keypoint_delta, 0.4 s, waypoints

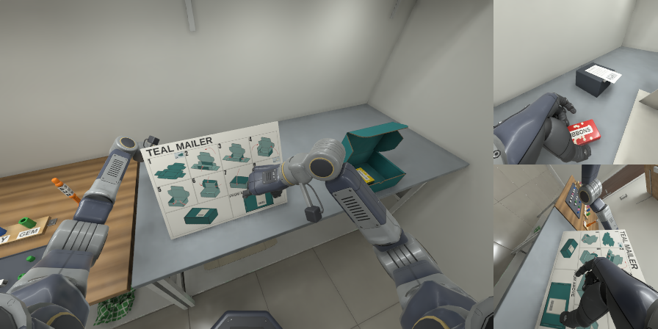R 41 452 321, -1 94 34, -100 0 -2, 50, tips 15 3 124, 16 91 126, 6 44 74, -10 40 66, -21 39 59. L -240 545 542, 60 79 -13, -21 0 -98, 45, tips 15 -6 125, 15 -88 125, 6 -43 74, -10 -40 66, -22 -39 59. Base. Camera 1395, 0 71 71, 100 0 0

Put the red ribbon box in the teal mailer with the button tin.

R500500500505501500496500501t500501500i500500500m500500499r500500500l500500500 L500534500501501509497501492t500495500i500508500m500500500r500500500l500500500 B500501500
